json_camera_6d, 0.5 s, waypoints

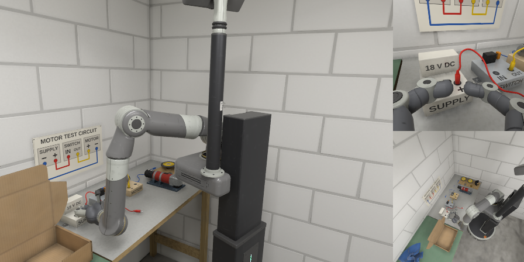R -488 344 1183, -63 -2 77, 77 -9 63, 15, tips 0 -20 158, 30 124 157, 0 18 160, -30 123 158. Base. Camera 1561, 3 -98 -22
{"arm": {"position": [-0.488, 0.344, 1.183], "rotation": [-0.062, -0.995, -0.073, 0.771, -0.094, 0.630], "gripper": 0.015, "thumb": [0.000, -0.020, 0.158], "index": [0.030, 0.124, 0.157], "middle": [0.000, 0.018, 0.160], "ring": [-0.030, 0.123, 0.158]}, "base": [0.000, 0.000, 0.000]}

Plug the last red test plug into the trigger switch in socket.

{"arm": {"position": [-0.473, 0.273, 1.205], "rotation": [-0.446, -0.888, 0.112, 0.668, -0.248, 0.701], "gripper": 0.021, "thumb": [0.000, -0.024, 0.158], "index": [0.030, 0.124, 0.157], "middle": [0.000, 0.022, 0.160], "ring": [-0.030, 0.126, 0.155]}, "base": [0.000, 0.000, 0.000]}
